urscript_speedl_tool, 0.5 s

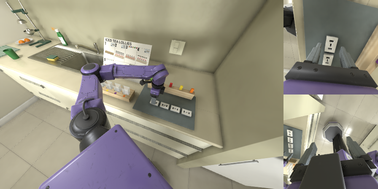R 361 243 -54, 0 100 0, 15 0 -99, 94. L 88 501 385, 0 100 0, 37 0 93, 56. Head 46 50. Camera 562, 0 77 64, 100 0 0

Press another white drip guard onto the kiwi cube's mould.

speedl(in_tool([0.000, 0.000, 0.000, 0.00, 0.00, 0.00]), a=5) # right
rq_move(0) # right
speedl(in_tool([0.000, 0.000, 0.032, 0.00, 0.00, 0.00]), a=5) # left
rq_move(104) # left
set_head([0.00, 0.00])
